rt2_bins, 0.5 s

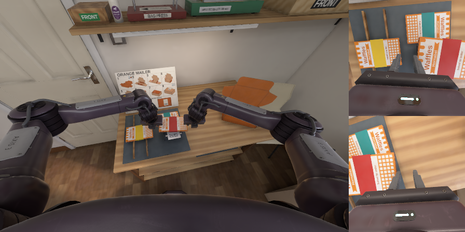R 537 -105 114, 33 -1 -94, 1 -100 2, 33. L 531 124 113, 34 3 -94, 3 -100 -2, 33. Base. Head 0 52. Camera 132 3 707, 62 0 -79, 0 -100 0

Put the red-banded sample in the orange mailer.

0 128 127 128 128 128 128 174 128 127 128 128 128 128 174 200 33 93 128 128
